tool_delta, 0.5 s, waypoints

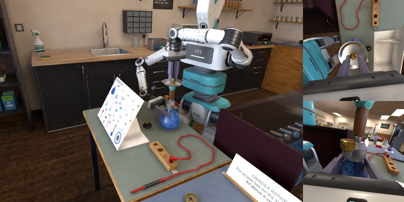R 157 587 1116, 73 14 -67, -68 0 -74, 86. L 139 371 1131, 1 100 0, -86 1 -51, 28. Base. Camera 687, 1 42 91, 100 -3 0

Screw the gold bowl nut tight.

R497501500500499500495 L500500501500500499472 B500500500
